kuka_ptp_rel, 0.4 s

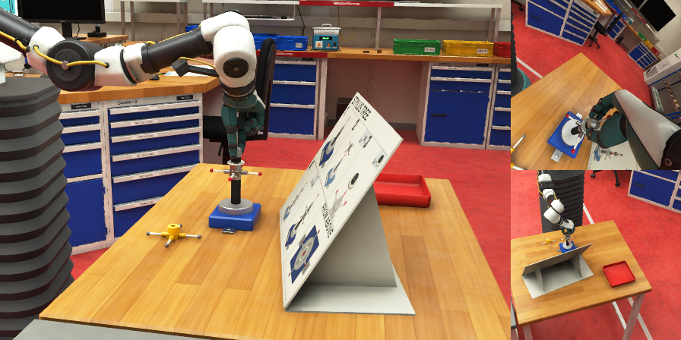R joints 58 14 51 47 -106 -79, 599 -260 155, 0 0 -100, 14 99 0, 19, tips 15 29 125, 24 62 126, 6 64 126, -10 40 66, -22 39 60. Torso joints 408. Base. Camera 619 -1398 437, 2 96 -28, 100 -1 2

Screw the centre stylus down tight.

PTP_REL {A1 -11.26, A2 0.92, A3 20.16, A4 -2.43, A5 7.64, A6 25.62}
GRIP(0.0)
SET_thumb({thumb_x 1.4, thumb_y 19.1, thumb_z -6.7})
SET_index({index_x -1.7, index_y -8.4, index_z -3.0})
SET_middle({middle_x -0.9, middle_y -8.3, middle_z -4.0})
SET_ring({ring_x 0.0, ring_y -0.1, ring_z -2.6})
SET_little({little_x 0.8, little_y 0.6, little_z -2.2})
